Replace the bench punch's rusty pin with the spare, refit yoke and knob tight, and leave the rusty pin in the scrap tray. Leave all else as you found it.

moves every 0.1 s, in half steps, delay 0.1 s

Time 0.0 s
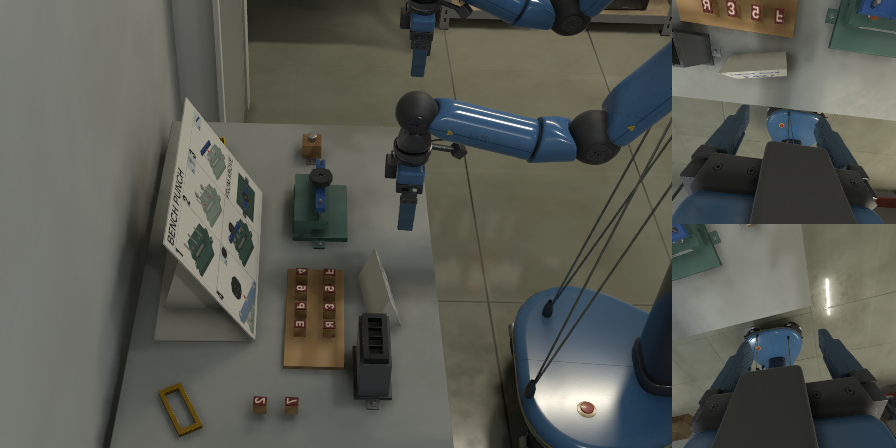C543 R556791689500600500505500600094e632757688 L546807587500600500505500600094e626756583

hold
B501500501
B503499505
R500500500 L500500500 B507499511
B511498516
B514498521
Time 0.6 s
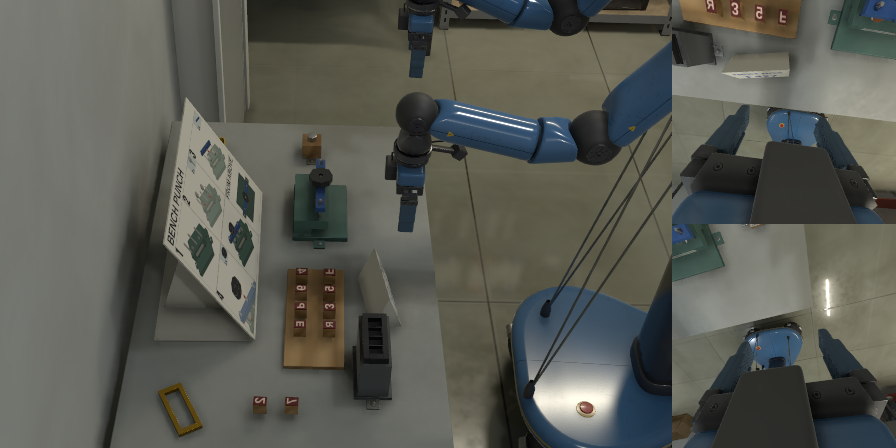C543 R554791687500600500503500600094e630757688 L546807585500600500503500600094e625756582

B516497526
B519497530
B522497534
B525497538
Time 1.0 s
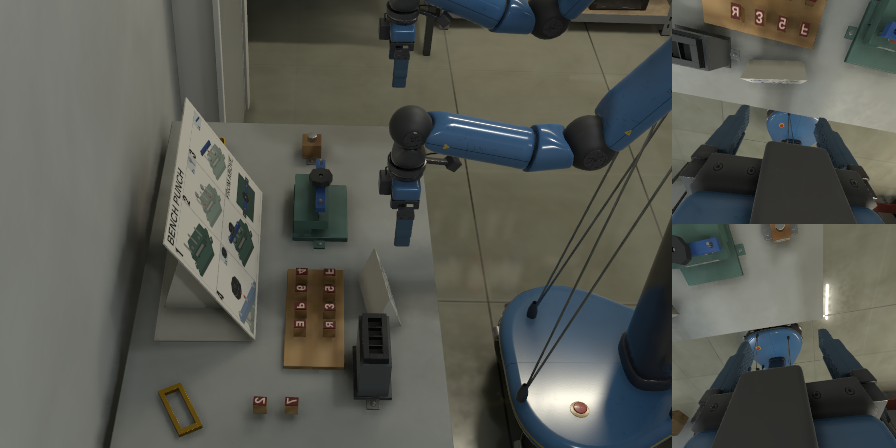C543 R543791677500600500495500600094e619757684 L543807575500600500495500600094e623756578

B527496541
B529496544
B530496547
B531496549
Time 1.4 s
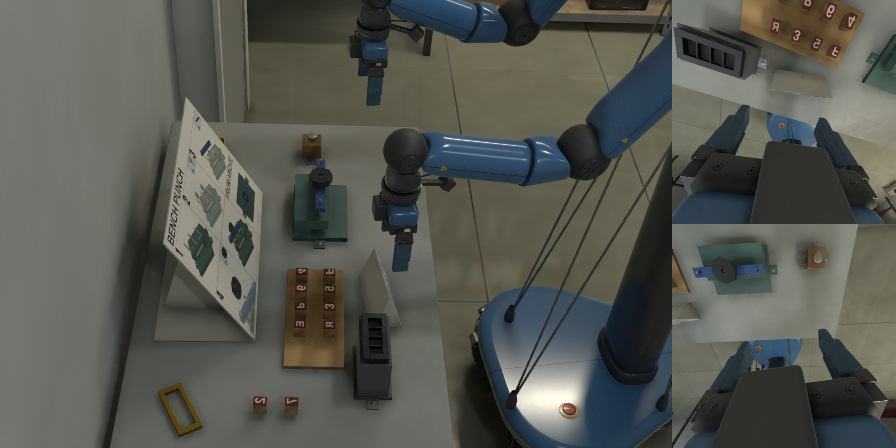C543 R527791659500600500483500599094e601757675 L540807558500600500483500599094e618756571

B532496550
B533496551
B533496551
B533495551
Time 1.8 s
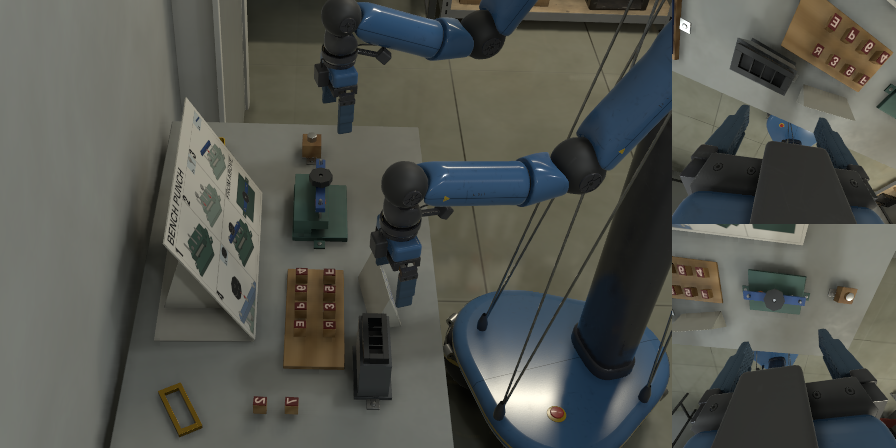C543 R511791634500600500468500595094e582757662 L539807536500600500468500595094e615756562

B533495550
B532496549
B530496548
B529496545
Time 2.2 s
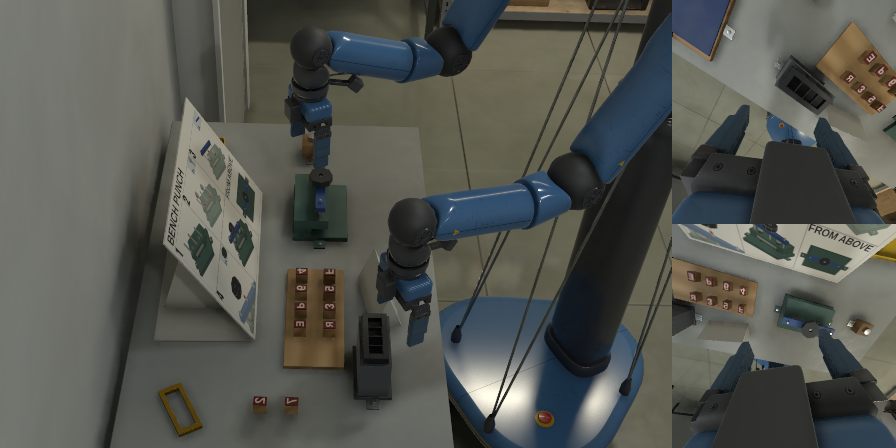C543 R498791607500600500453500588094e564757646 L541807515500600500453500588094e612756552

B527496542
B525497539
B523497536
B520497531
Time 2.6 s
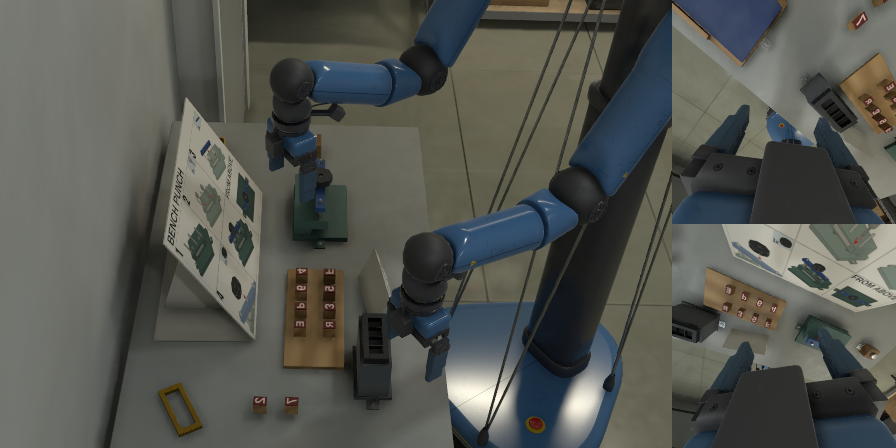C543 R491791583500600500442500581094e551757630 L547807497500600500442500581094e612756543

B517497527
B514498522
B511498518
B508498513
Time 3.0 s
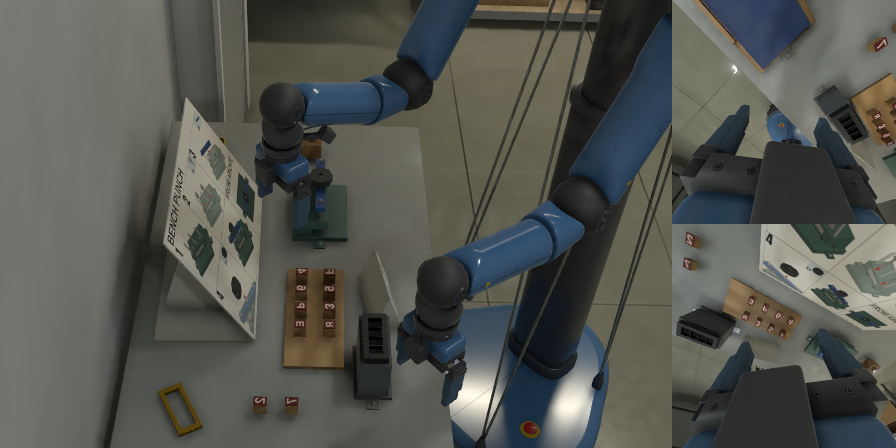C543 R488791566500600500435500576094e544757618 L551807486500600500435500576094e612756537

B505499507
hold
hold
hold
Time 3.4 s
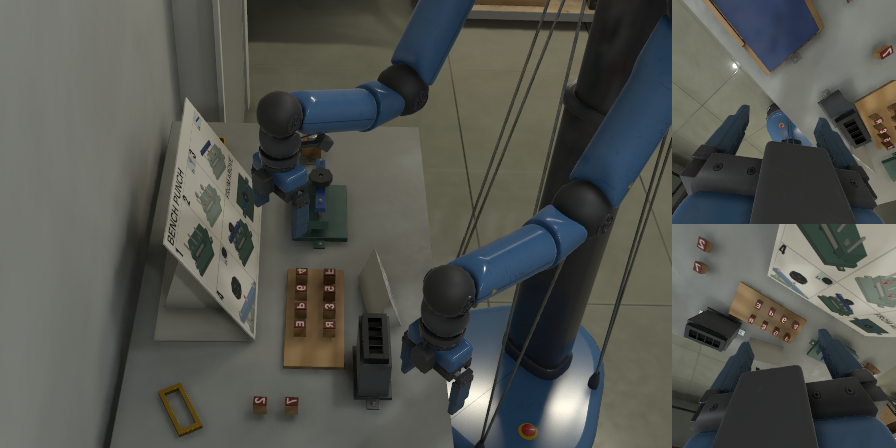C543 R488791562500600500433500574094e542757615 L552807482500600500433500574094e612756536

hold
hold
hold
R502510511500506500474
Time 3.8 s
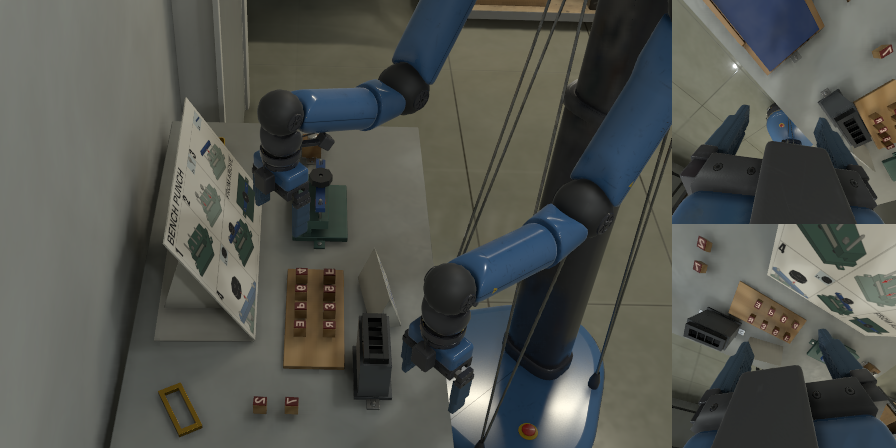C543 R488791562500600500433500574094e542757615 L553807483500600500433500574094e612756536

R506520524500514500500
R512528543500522500500
R516532560500528500500
R518534572500532500500
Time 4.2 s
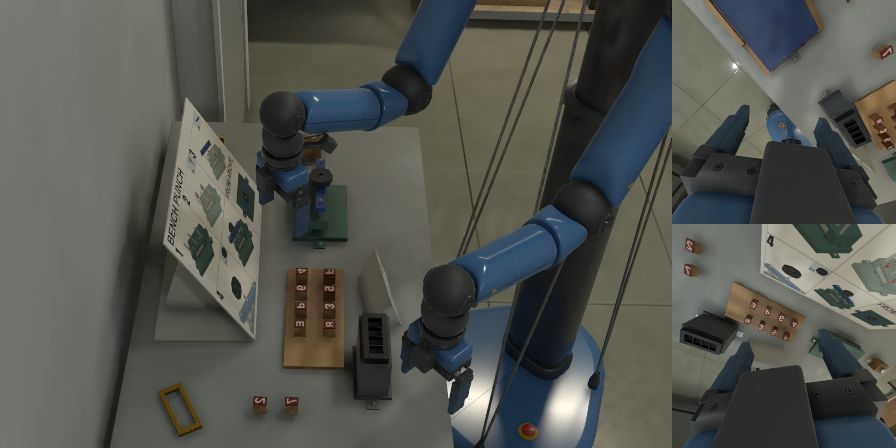C543 R489795567500600500441500581094e545759619 L552807482500600500433500574094e612756536

R518534575500534500500
R518532575500536500500
R520530576500536500500
R518530578500534500500
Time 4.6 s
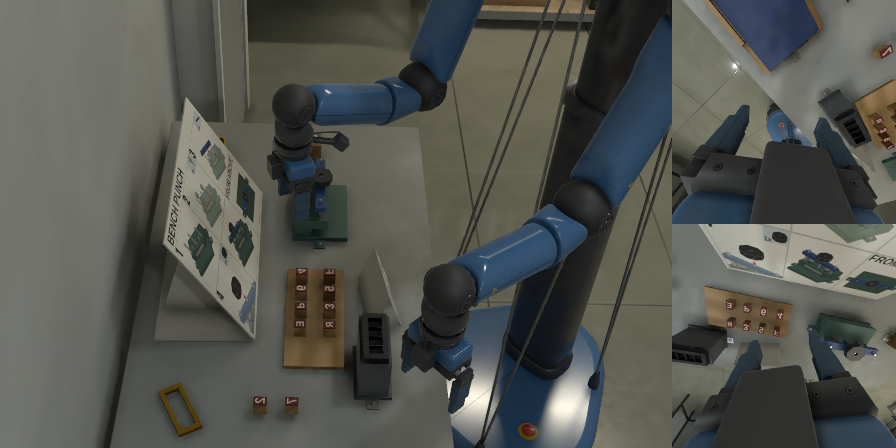C543 R493803583500600499464501593068e554765631 L553807483500600500433500574094e612756536

R518528578501534499500
R520526576503534500500
R519526579501534501500
R519524579500534500500
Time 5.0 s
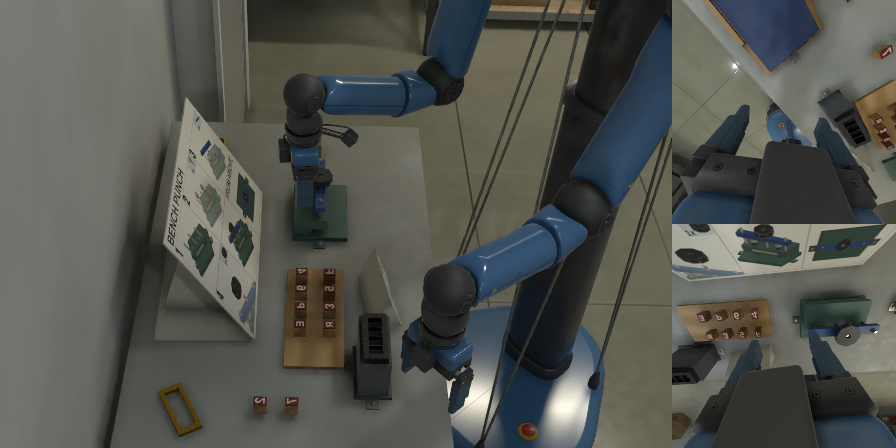C543 R497809601500600500490500600068e564769641 L553807483500600500433500574094e612756536

R519522579500534500500
R519522579500536500500
R520520576501534499500
R517512568503528500500
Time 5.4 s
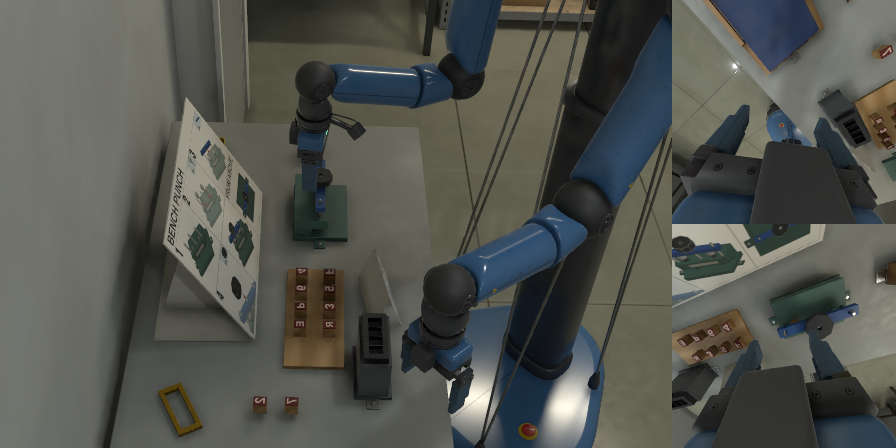C543 R502814619500600499518501598068e575770648 L553807483500600500433500574094e612756536

R512506553501522501500
R509500535500516500500
R504496520501510499500
R502496509
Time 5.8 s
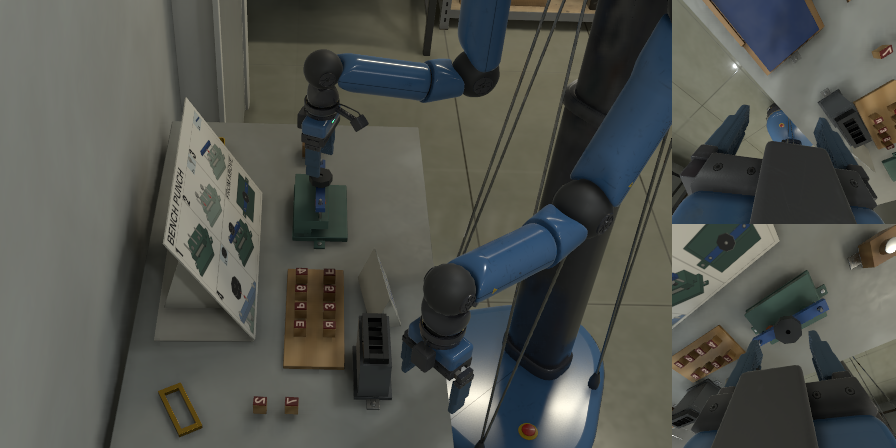C543 R505816630500600499535501594068e582770650 L553807483500600500433500574094e612756536

hold
R500500500
hold
R500502500
R503516500
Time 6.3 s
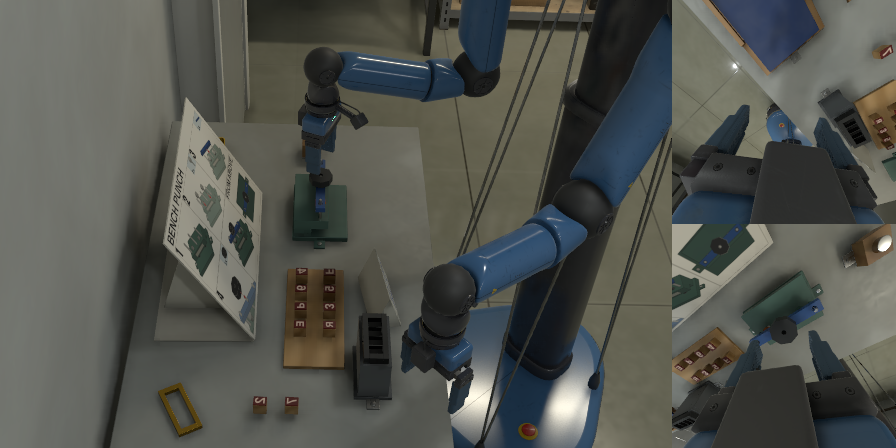C543 R505816632500600500537500593068e582770650 L553807483500600500433500574094e612756536

R503532500
R501548499
R500552500
R500542500
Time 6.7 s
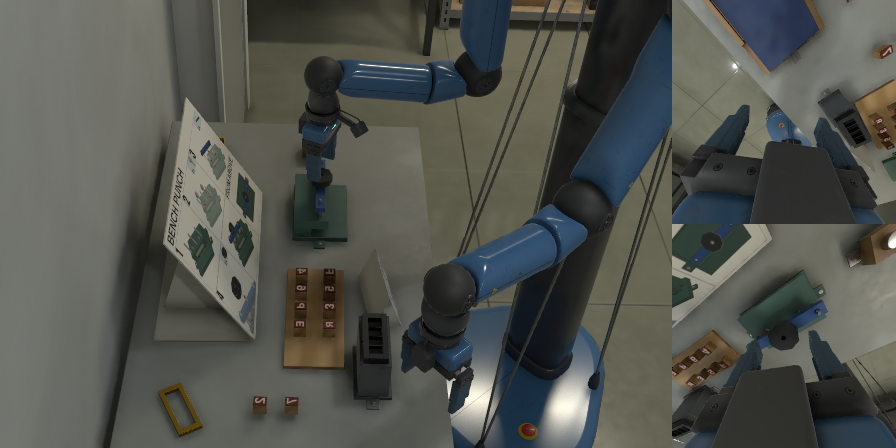C543 R505823631501600500537500593068e583770650 L553807483500600500433500574094e612756536

R500526500499500501500
R500512500
R501504501
hold
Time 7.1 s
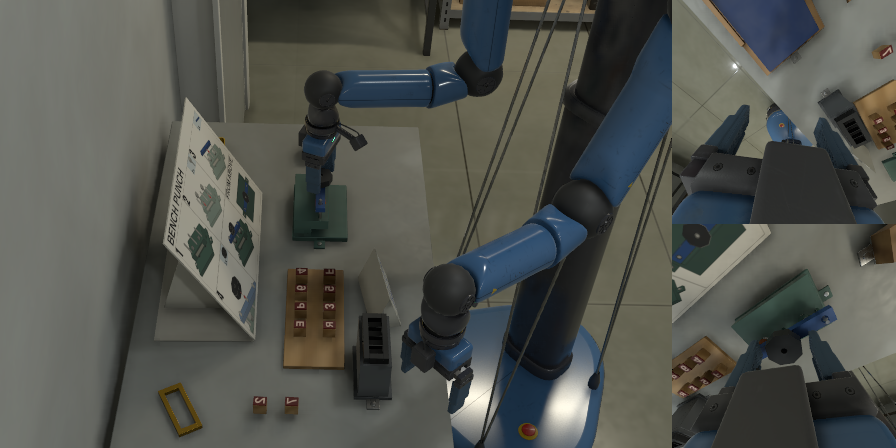C543 R505829631500600500537500593068e583770650 L553807483500600500433500574094e612756536

R500500500
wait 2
R500500500500500500460
R500500500500500500460
R500498500500500500460
hold
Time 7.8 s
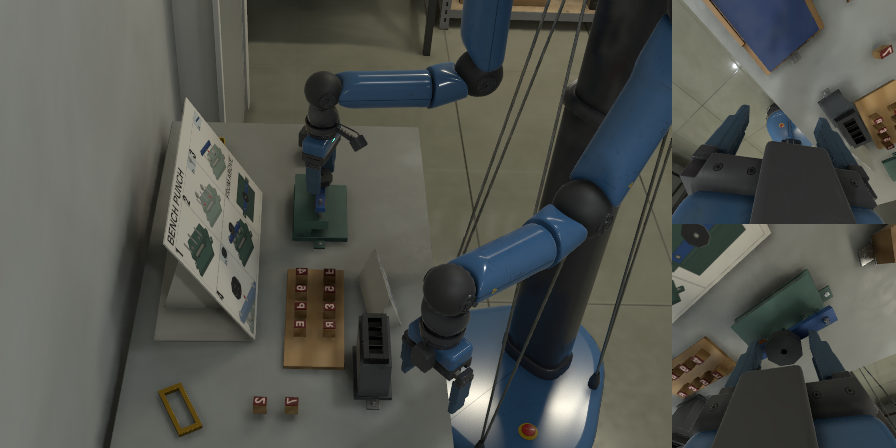C543 R505830632500600500536500593068e583770650 L553807483500600500433500574094e612756536

hold
R500500500500500500460
R501500501500500500460
R501500501500500500490
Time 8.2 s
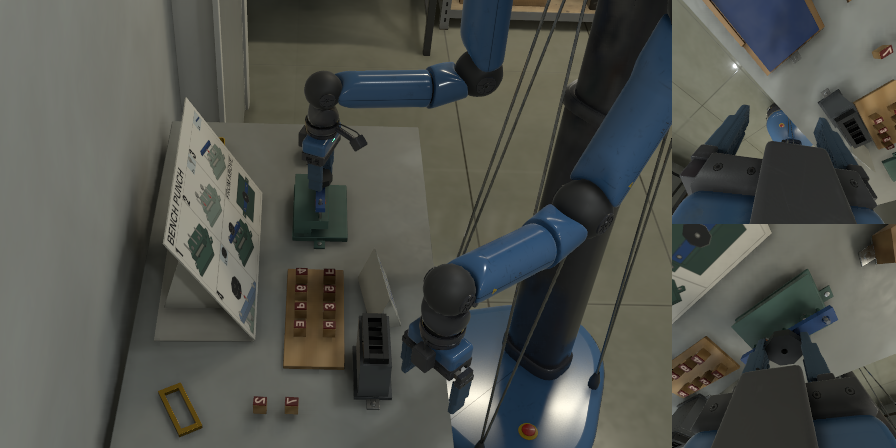C543 R505829631500600500536500593046e583770650 L553807483500600500433500574094e612756536

R501500501500494500490
R501500501500468500490
R501500501500440500500
R501500501500420500500
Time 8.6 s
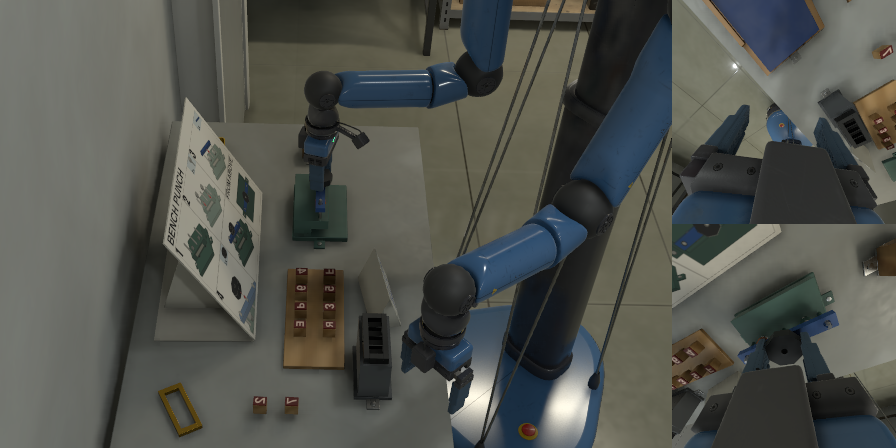C543 R505829631500600500520500598046e583770650 L553807483500600500433500574094e612756536

R501500501500408500500
R501500501500402500500
R501500501500402500500
R501500501500404500500
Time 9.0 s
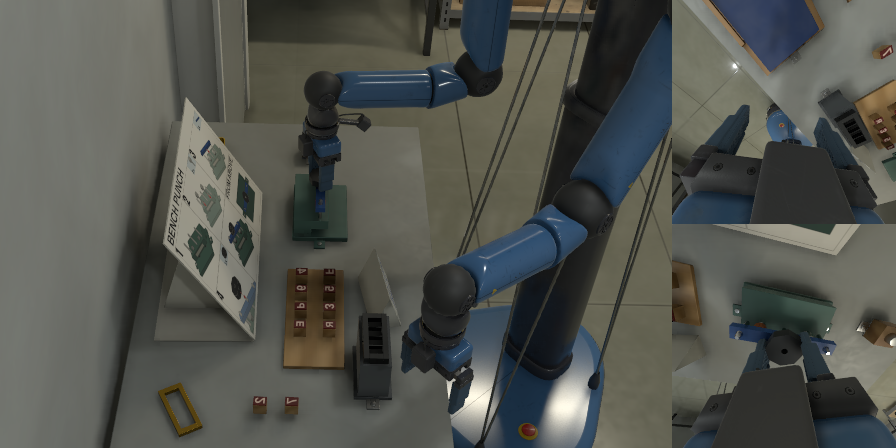C543 R505829631500600500452500588046e583770650 L553807482500600500433500574094e612756536

R501500501500404500500
R501500501500402500500
R501500501500402500500
R501500501500402500500
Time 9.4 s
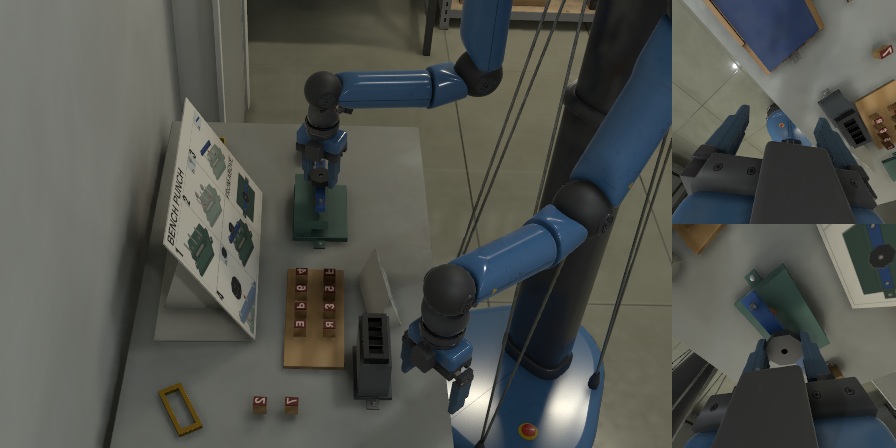C543 R505829631500600500405500532046e583770650 L553807483500600500433500574094e612756536

R501500501500402500500
R501500501500404500500
R499500501500404500500
R499500501500402500500
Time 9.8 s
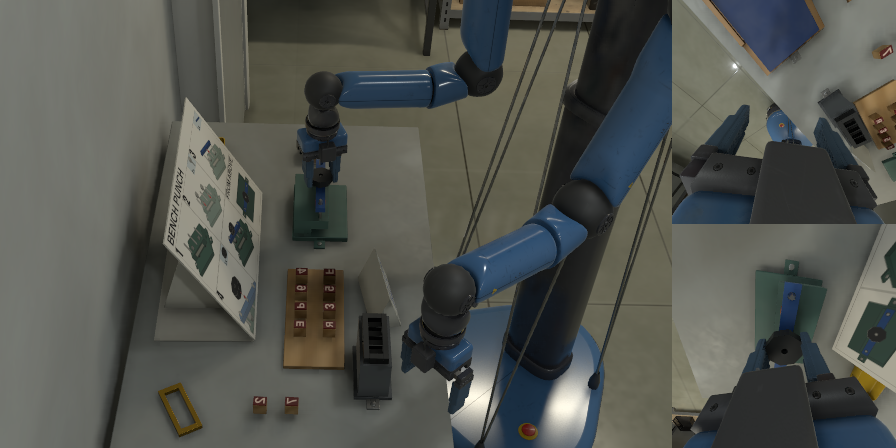C543 R506829631500600500409500459046e583770650 L553807483500600500433500574094e612756536

R499500501500402500500
R499500501500402500500
R500500500500404500500
R500500500500416500500
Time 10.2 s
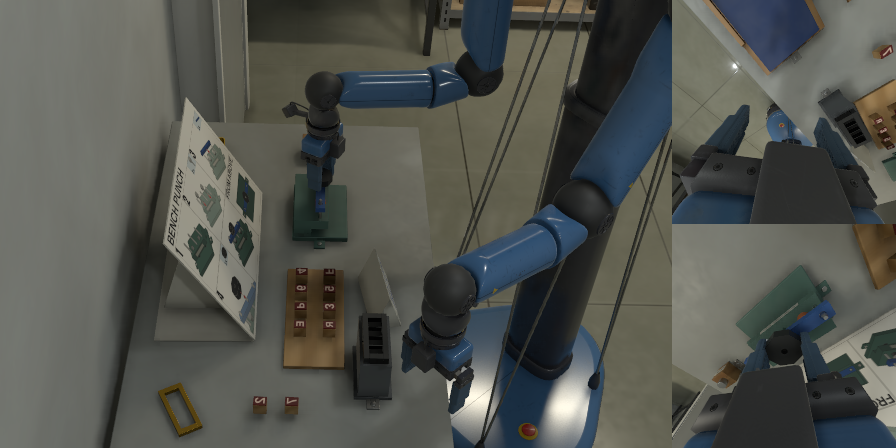C543 R506829631500600500462500408046e583770650 L553807483500600500433500574094e612756536

R500500500499432499500
R500500500500460500500
hold
hold
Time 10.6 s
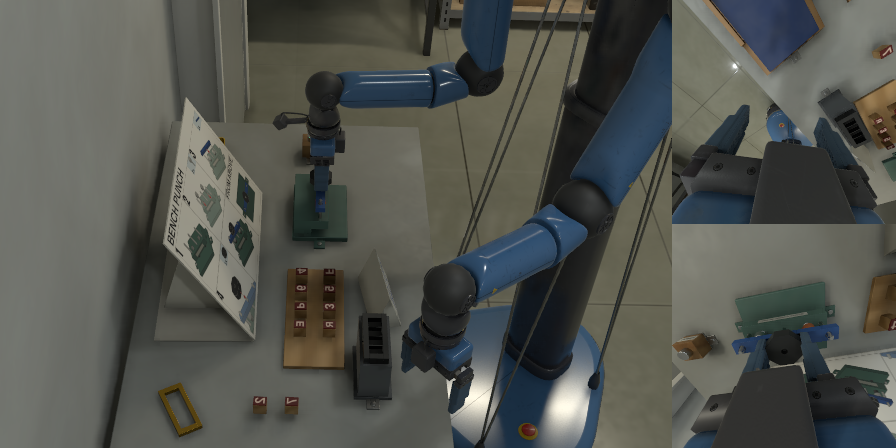C543 R506829631500600500502500400046e583770650 L553807483500600500433500574094e612756536

R500500500499500499513
hold
hold
hold
hold
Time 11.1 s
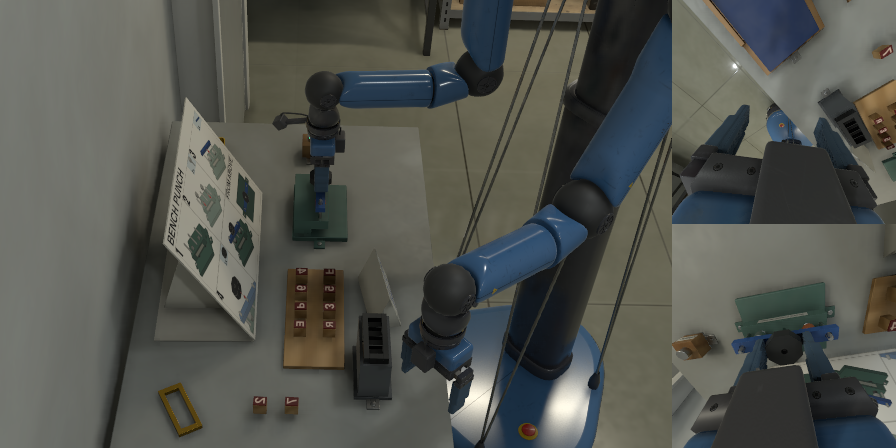C543 R506829631500600500503500400059e583770650 L553807483500600500433500574094e612756536

hold
R500498500500506500500
R500498500500532500500
R500500500500560500500
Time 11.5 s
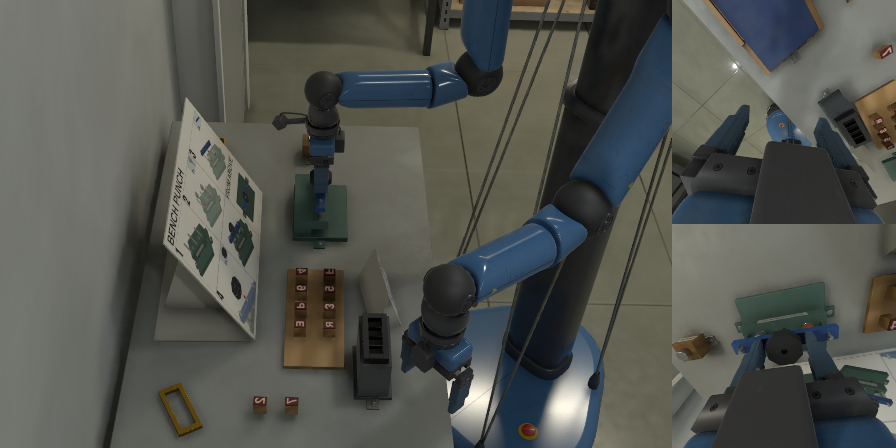C543 R506829631500600500501500400059e583770650 L553807483500600500433500574094e612756536

R500500500500584500500
R500500500500600500500
R500500500500606500500
R500500500500608500500
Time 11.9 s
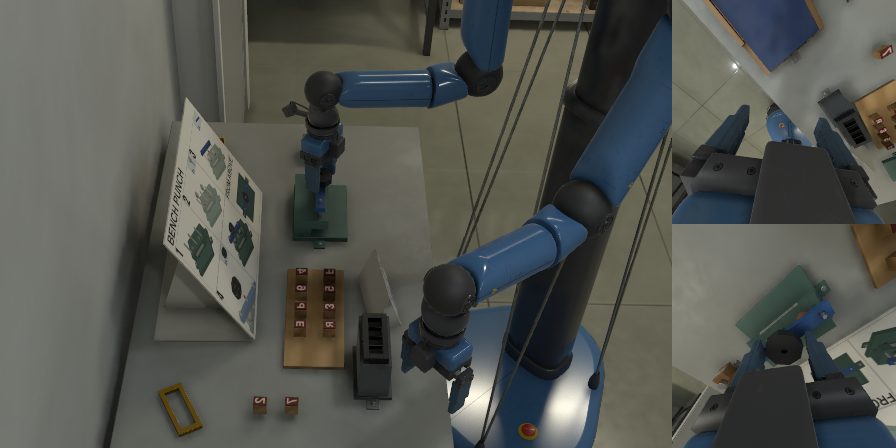C543 R505829631500600500444500417059e583770650 L553807483500600500433500574094e612756536

R500500500501608499500
R500498500501608499500
R500498500500606500500
R500500500500606500500
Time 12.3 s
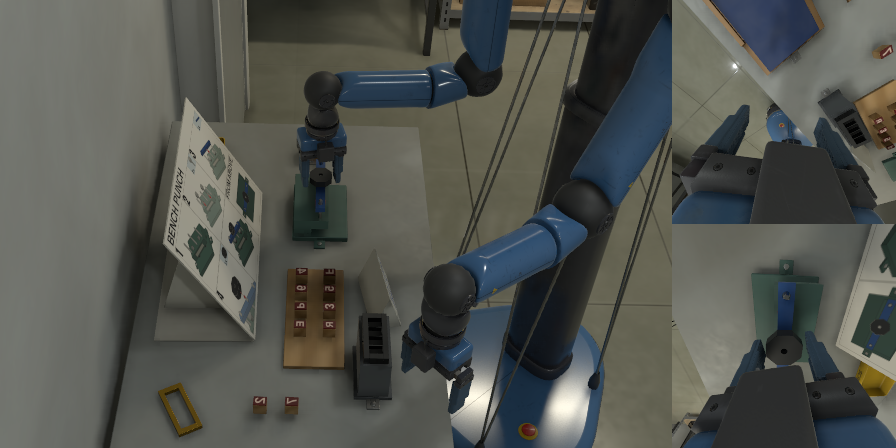C543 R505829631500600500401500486059e583770650 L553807483500600500433500574094e612756536

R500500500500608500500
R500500500500608500500
R501500501500608500500
R501500501500608500500
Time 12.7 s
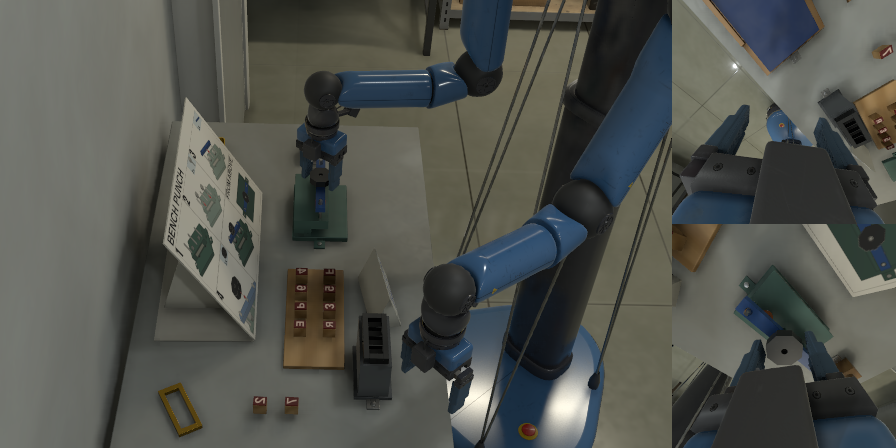C543 R505829631500600500423500563059e583770650 L553807483500600500433500574094e612756536

R500498500500606500500
R500498500500606500500
R500500500500606500500
R500500500500608500500
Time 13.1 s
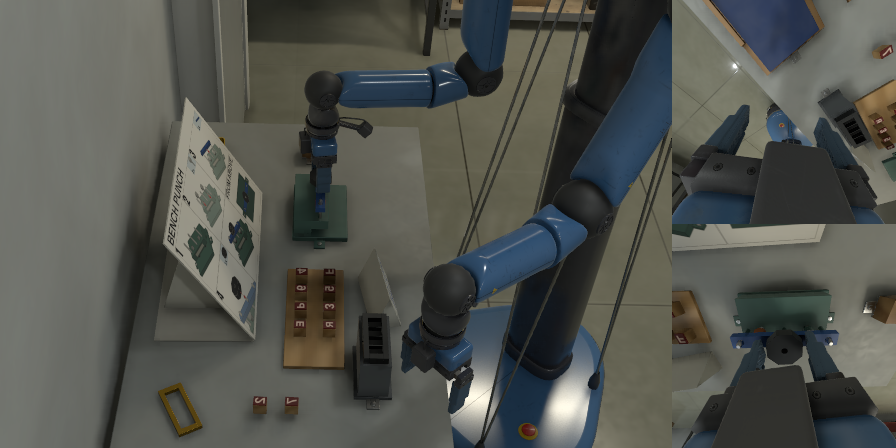C543 R505829631500600500494500600059e583770650 L553807483500600500433500574094e612756536

R500500500500608500500
R500498500500606500500
R500500500500606500500
R500500500500608500500
